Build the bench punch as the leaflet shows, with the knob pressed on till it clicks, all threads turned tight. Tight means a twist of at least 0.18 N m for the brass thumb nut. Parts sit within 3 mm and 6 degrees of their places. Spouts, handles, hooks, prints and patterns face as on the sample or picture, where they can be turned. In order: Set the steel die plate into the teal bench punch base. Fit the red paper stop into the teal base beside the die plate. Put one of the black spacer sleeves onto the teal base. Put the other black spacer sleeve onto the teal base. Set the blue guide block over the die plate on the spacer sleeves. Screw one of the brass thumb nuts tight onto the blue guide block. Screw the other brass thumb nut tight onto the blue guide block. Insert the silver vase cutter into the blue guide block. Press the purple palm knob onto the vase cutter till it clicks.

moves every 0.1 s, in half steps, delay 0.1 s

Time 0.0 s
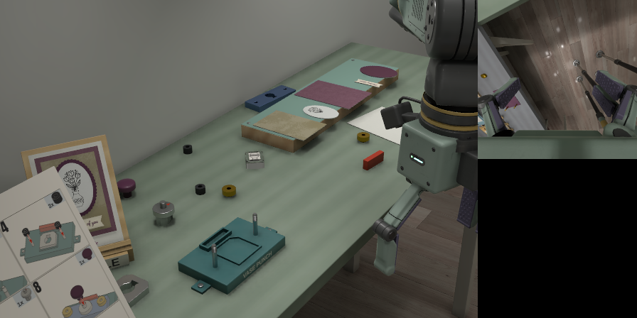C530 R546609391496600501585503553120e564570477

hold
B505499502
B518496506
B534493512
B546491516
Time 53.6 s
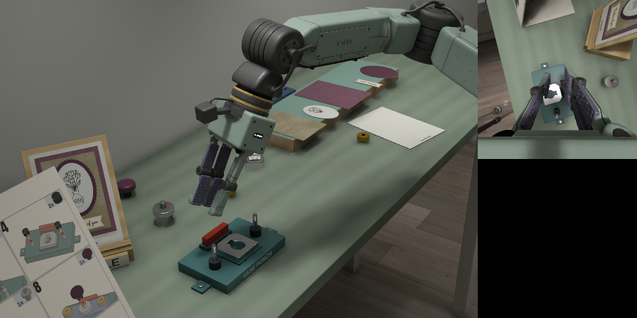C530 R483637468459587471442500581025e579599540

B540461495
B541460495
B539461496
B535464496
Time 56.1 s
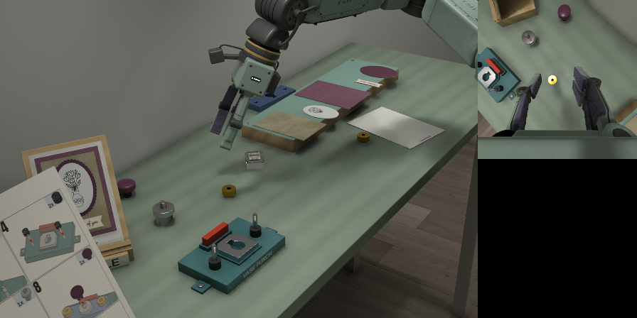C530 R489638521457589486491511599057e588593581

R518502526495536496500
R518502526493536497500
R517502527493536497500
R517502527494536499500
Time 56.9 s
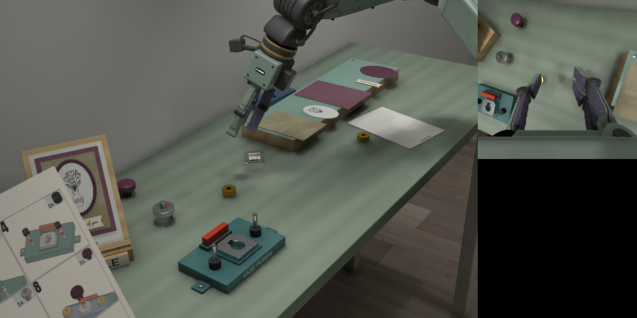C530 R496638532456590501545521587057e599587581

R517502527494536502500
R516502526494536502500
R515504528491536501500
R517506532491536501500
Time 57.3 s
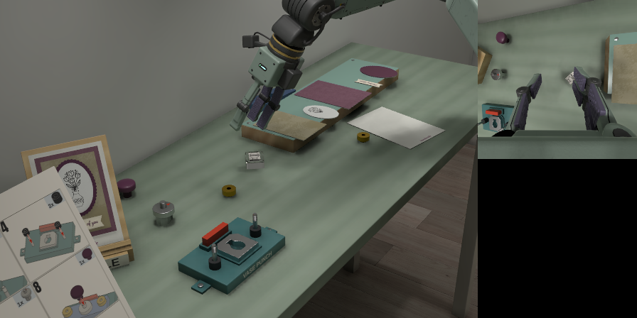C530 R499639538456589508565525572057e603585581

R517506535488536501500
R516504533488538501500
R516506533488538501500
R516506533490536502500
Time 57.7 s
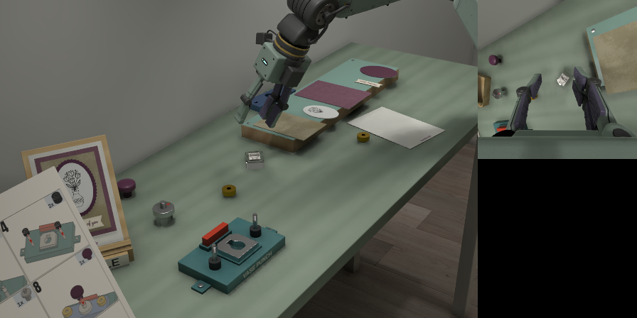C530 R503640545458590513581531549057e607585582

R517508535488536504500
R516506533488536504500
R516506533488536501500
R516506533490536502500
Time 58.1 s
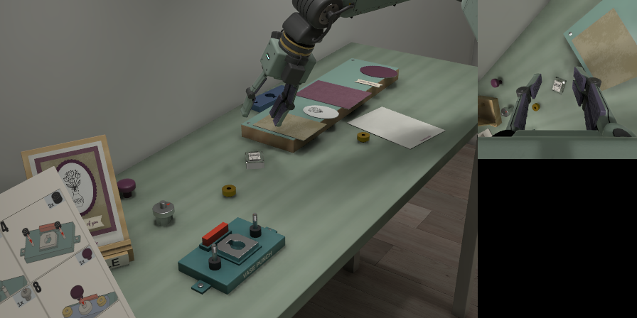C530 R506641551459590515589536527057e611586582

R517508535490536502500
R515506536488538504500
R513506540488536504500
R512506545488534501500
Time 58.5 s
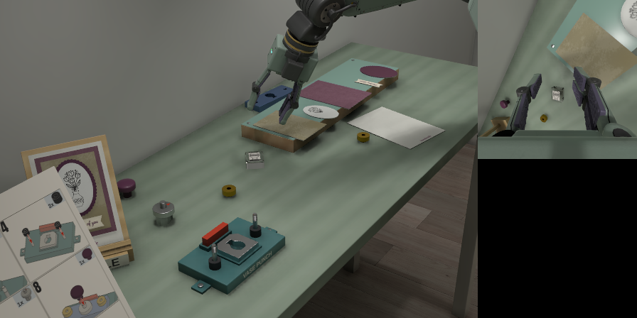C530 R509642558462591518592539500057e616587582

R510504559488534496500
R506500574485534493500
R502498589483532490500
R499498599481532487500
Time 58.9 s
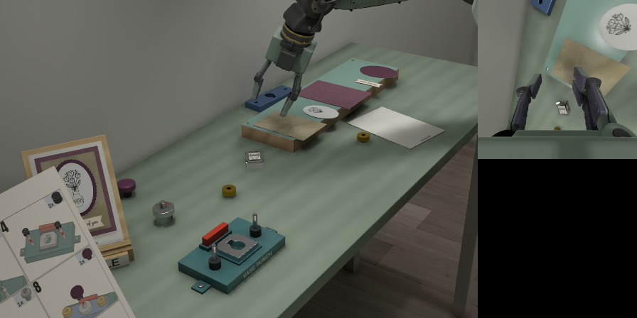C530 R511643571469593517590535474057e618588582

R496496606482532485500
R496496606484530484500e461506503
R497496607486532483500e448506502
R496498606486532483500
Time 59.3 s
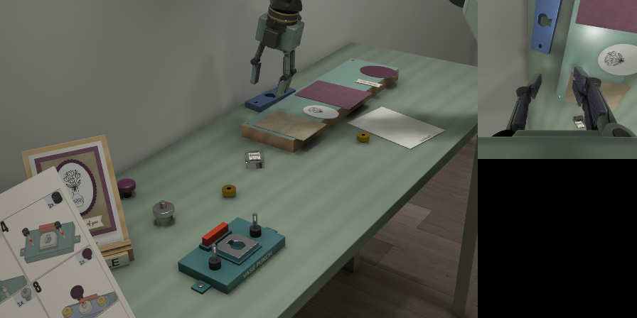C530 R510642593482598510585520451057e612589583

R496500596488528484500
R497502583492524486500
R498508560495518489500
R499514540498512494500
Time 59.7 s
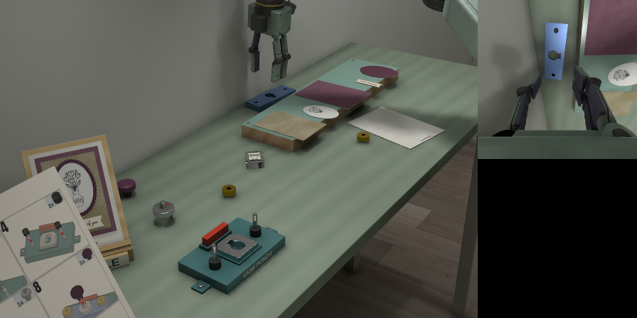C530 R510643613495600503574505433057e598591582

R501518522500506497500
R501516509
R501512502
R501508502
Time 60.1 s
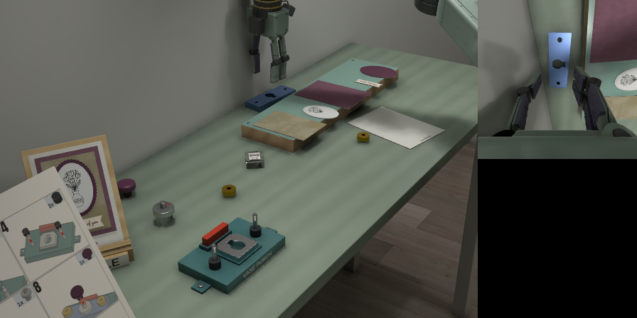C530 R510646616497600503572504431057e596592582

hold
hold
hold
R502506499
R502514499499502498500
